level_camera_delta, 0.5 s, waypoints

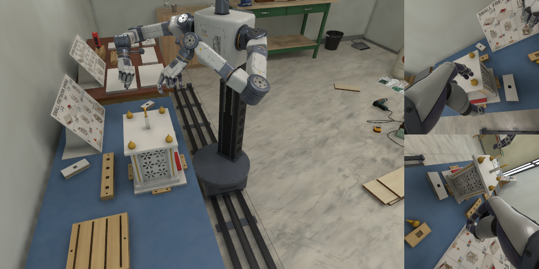R -401 637 1198, -30 94 -18, 52 0 -85, 0, tips 14 41 124, 17 53 126, 7 44 68, -10 41 60, -21 41 55. L -147 562 1033, -3 100 4, 86 0 51, 79, tips 15 0 124, 24 -94 125, 6 -94 125, -10 -40 66, -22 -39 59. Base. Camera 895, -1 63 78, 100 1 0

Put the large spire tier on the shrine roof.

R500500500t501504499i501497499m500500500r500500499l500500500 L506591554502443502499t500500500i500500500m500500500r500500500l500500500 B500500500
